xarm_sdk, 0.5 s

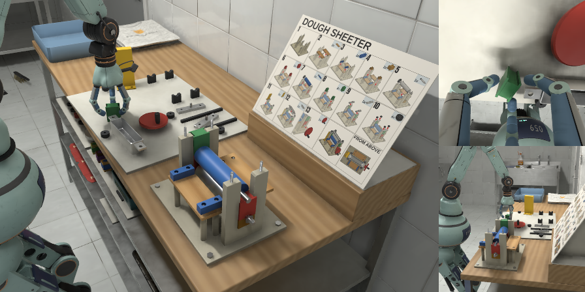R 330 118 55, 0 0 -100, -39 -92 0, 49, tips 0 -33 146, 28 16 146, -28 17 146. Base. Camera 13 -978 660, 46 69 -56, 84 -54 2
arm.set_servo_cartesian([330.0, 118.1, 54.8, 179.9, 0.0, -23.2])
arm.set_gripper_position(293)
arm.move_thumb(0.0, -33.0, 146.3)
arm.move_index(27.6, 16.3, 146.4)
arm.move_middle(-27.8, 16.7, 146.4)
base.move(0.0, 0.0, 0.0)

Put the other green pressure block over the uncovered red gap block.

arm.set_servo_cartesian([329.5, 118.2, 53.1, 180.0, 0.0, -23.3])
arm.set_gripper_position(237)
arm.move_thumb(0.0, -29.0, 146.3)
arm.move_index(23.6, 13.3, 146.4)
arm.move_middle(-23.7, 13.7, 146.4)
base.move(-0.1, 0.0, 0.0)
